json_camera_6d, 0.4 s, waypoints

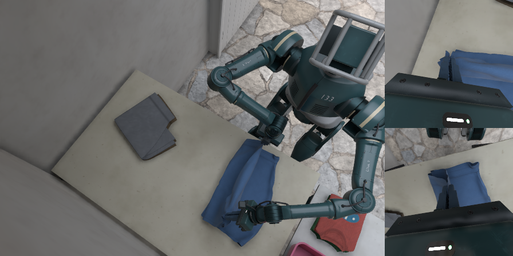R 337 66 1433, -4 38 92, 83 52 -18, 3. L 148 358 1235, -67 26 70, 42 -65 64, 4. Base. Camera 1498, -4 -38 -92
{"right": {"position": [0.337, 0.066, 1.433], "rotation": [0.551, -0.764, 0.337, 0.833, 0.524, -0.176], "gripper": 0.003}, "left": {"position": [0.148, 0.358, 1.235], "rotation": [-0.616, -0.717, -0.325, 0.418, -0.648, 0.637], "gripper": 0.004}, "base": [0.000, 0.000, 0.000]}

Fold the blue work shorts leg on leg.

{"right": {"position": [0.364, 0.090, 1.442], "rotation": [0.549, -0.764, 0.338, 0.828, 0.553, -0.095], "gripper": 0.000}, "left": {"position": [0.189, 0.395, 1.250], "rotation": [-0.633, -0.694, -0.343, 0.425, -0.682, 0.595], "gripper": 0.000}, "base": [0.000, 0.000, 0.000]}
